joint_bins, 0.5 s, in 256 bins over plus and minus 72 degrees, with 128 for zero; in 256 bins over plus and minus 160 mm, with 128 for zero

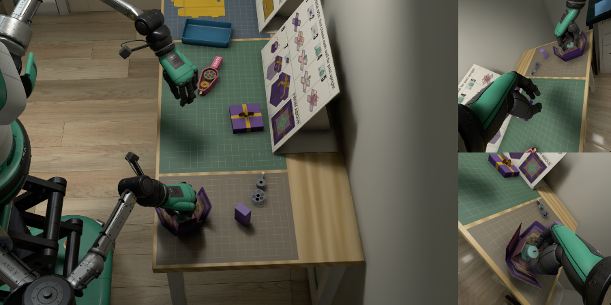R joints 104 49 -101 118 55 -60 61, 515 -81 853, -1 1 -100, 94 33 -1, 14, tips 15 26 124, 15 66 125, 7 45 63, -10 43 56, -22 42 51. L joints 149 66 -137 111 -61 41 160, 523 207 962, 7 -7 -100, -64 76 -9, 14, tips 15 -32 124, 23 -62 126, 6 -61 125, -10 -40 66, -21 -39 60. Torso joints 185. Base. Camera 583 -834 2154, 4 58 -81, 100 -6 1

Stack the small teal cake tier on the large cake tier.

126 127 127 127 125 129 129 3 127 128 128 128 128 128 128 128 128 128 128 128 128 128 128 128 128 128 128 128 128 128 38 128 128 128 128 128 128 128 128 128 128 128 128 128 128 128 128 128 128 128
